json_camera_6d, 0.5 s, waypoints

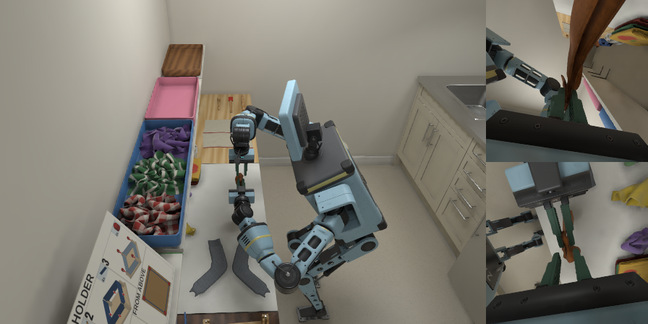R -7 50 1628, -1 79 61, -100 2 -3, 24. L -10 90 1631, -4 -62 78, -100 2 -3, 10. Base. Camera 1348, 2 -78 -62
{"right": {"position": [-0.007, 0.050, 1.628], "rotation": [0.032, 0.615, -0.788, -0.999, 0.015, -0.029], "gripper": 0.024}, "left": {"position": [-0.010, 0.090, 1.631], "rotation": [-0.008, 0.784, 0.621, -0.999, 0.018, -0.035], "gripper": 0.010}, "base": [0.000, 0.000, 0.000]}

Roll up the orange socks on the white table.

{"right": {"position": [-0.008, 0.029, 1.621], "rotation": [0.033, 0.615, -0.788, -0.999, 0.016, -0.029], "gripper": 0.028}, "left": {"position": [-0.010, 0.090, 1.631], "rotation": [-0.008, 0.783, 0.621, -0.999, 0.020, -0.037], "gripper": 0.009}, "base": [0.000, 0.000, 0.000]}
